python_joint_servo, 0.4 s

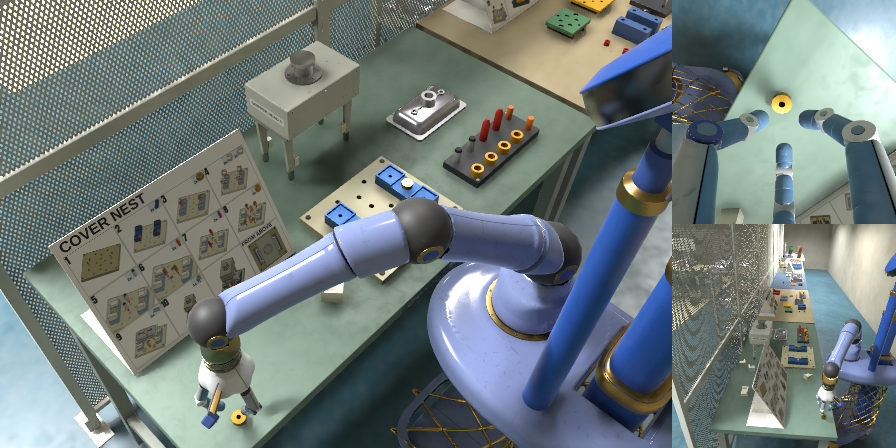R joints -68 49 -6 64 5 67 57, 315 530 69, -1 -1 -100, 100 8 -1, 35, tips 0 -26 147, 22 13 146, -22 13 146. Torso joints 523. Base. Camera -164 778 1146, 45 -47 -76, -72 -69 0
arm.servo_j([-1.179, 0.862, -0.111, 1.118, 0.095, 1.174, 0.987])
arm.gripper.move(0.035)
arm.move_thumb(0.000, -0.026, 0.147)
arm.move_index(0.022, 0.013, 0.146)
arm.move_middle(-0.022, 0.013, 0.146)
torso.move(0.523)
base.move(0.000, 0.000, 0.000)

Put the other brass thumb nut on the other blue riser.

arm.servo_j([-1.186, 0.914, -0.103, 1.151, 0.096, 1.087, 0.988])
arm.gripper.move(0.043)
arm.move_thumb(0.000, -0.030, 0.147)
arm.move_index(0.026, 0.015, 0.146)
arm.move_middle(-0.026, 0.015, 0.146)
